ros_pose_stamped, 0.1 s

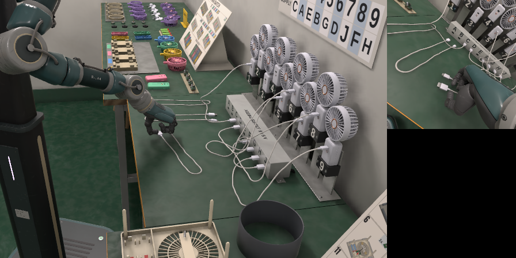R 98 -381 812, 6 4 -100, 55 -83 0, 6, tips 18 31 106, 18 62 108, 7 43 74, -10 40 66, -22 39 59. Base. Camera -937 -695 1470, 85 17 -51, 22 -97 4
pose: {position: {x: 0.0978, y: -0.3815, z: 0.8118}, orientation: {x: -0.957, y: -0.288, z: -0.035, w: 0.010}}
gripper: {position: 0.0063}
thumb: {thumb_x: 0.0178, thumb_y: 0.0315, thumb_z: 0.1062}
index: {index_x: 0.0178, index_y: 0.0622, index_z: 0.1078}
middle: {middle_x: 0.0066, middle_y: 0.0433, middle_z: 0.0738}
ring: {ring_x: -0.0099, ring_y: 0.0402, ring_z: 0.0657}
little: {little_x: -0.0216, little_y: 0.0395, little_z: 0.0593}
base: {forward: 0.0000, left: 0.0000, turn_left: 0.000}

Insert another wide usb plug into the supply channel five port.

pose: {position: {x: 0.1001, y: -0.3793, z: 0.8097}, orientation: {x: -0.962, y: -0.271, z: -0.035, w: 0.009}}
gripper: {position: 0.0062}
thumb: {thumb_x: 0.0171, thumb_y: 0.0308, thumb_z: 0.1058}
index: {index_x: 0.0184, index_y: 0.0623, index_z: 0.1073}
middle: {middle_x: 0.0066, middle_y: 0.0433, middle_z: 0.0739}
ring: {ring_x: -0.0099, ring_y: 0.0402, ring_z: 0.0651}
little: {little_x: -0.0214, little_y: 0.0395, little_z: 0.0594}
base: {forward: 0.0001, left: 0.0000, turn_left: 0.000}
